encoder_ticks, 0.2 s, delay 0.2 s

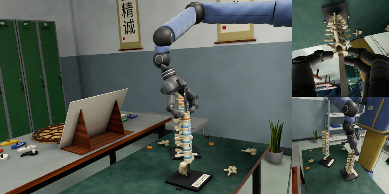R joints 99 8 -109 99 -64 30 -58, 584 159 306, -42 11 -90, -47 -87 11, 31, tips 0 -30 159, 15 28 161, -15 20 159. Torso joints 794. Base. Camera 304 1236 596, 39 -90 -18, -92 -38 -7
3170,2144,809,3170,1315,2393,1385,31,0,-30,159,15,28,161,-15,20,159,794,0,0,2048

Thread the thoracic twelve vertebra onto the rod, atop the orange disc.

3175,2146,812,3171,1312,2399,1384,45,0,-37,159,15,35,160,-15,32,159,794,0,0,2048
